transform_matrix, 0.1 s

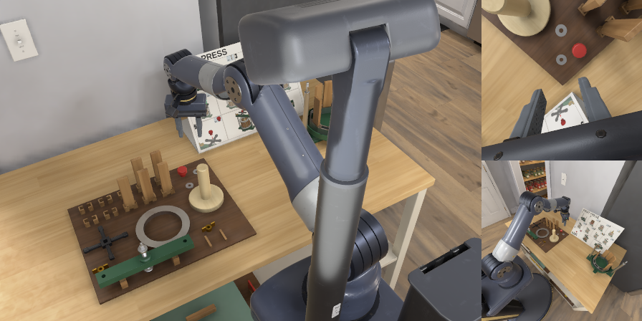R 673 75 172, 1 -1 -100, 49 87 0, 43. Base. Camera -340 419 1041, 65 -32 -68, -48 -88 -4
matrix: -0.872 0.489 0.006 0.673 0.489 0.872 -0.006 0.075 -0.009 -0.003 -1.000 0.172; gripper: 0.043
base: 0.000 0.000 0.000

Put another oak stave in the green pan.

matrix: -0.947 0.322 0.006 0.681 0.322 0.947 -0.002 0.136 -0.006 0.000 -1.000 0.171
